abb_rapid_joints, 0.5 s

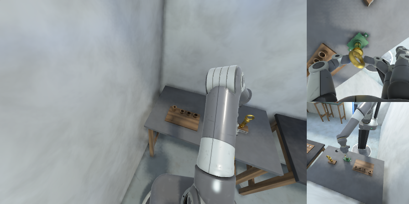R joints -1 50 -37 94 22 58 84, 592 -257 142, 0 0 -100, -88 -48 0, 30, tips 0 -28 158, 30 112 167, 0 25 159, -30 114 165. Torso joints 837. Base. Camera 19 168 907, 68 9 -73, 13 -99 0
MoveAbsJ [-0.6,49.6,-37.2,94.0,22.1,57.7,84.0], vmax, fine, tool0;
g_MoveTo 29.7;
Set_thumb [0.0,-28.1,157.5];
Set_index [30.3,112.0,167.1];
Set_middle [0.0,25.0,158.9];
Set_ring [-30.3,114.4,165.3];
Set_torso [837.4];
Set_base [0.0,0.0,0.0];

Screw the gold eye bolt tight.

MoveAbsJ [0.3,44.0,-36.0,93.7,14.6,61.3,72.5], vmax, fine, tool0;
g_MoveTo 47.1;
Set_thumb [0.0,-36.4,157.8];
Set_index [30.3,124.3,157.5];
Set_middle [0.0,33.1,160.3];
Set_ring [-30.3,124.8,156.6];
Set_base [0.2,0.0,0.0];
